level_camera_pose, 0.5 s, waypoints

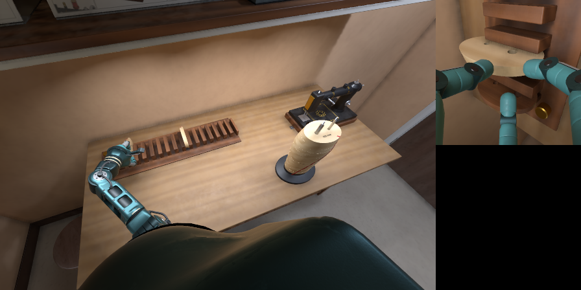R -417 676 437, -21 77 60, -22 56 -80, 36, tips 0 -26 153, 23 13 153, -23 13 153. Base. Head -36 54. Camera 801, 0 81 59, 100 0 0
R396669359479577560478556420036t500500500i500500500m500500500 B500500500 E500500

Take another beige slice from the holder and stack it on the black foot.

R393677366479577560479557420036m500499500
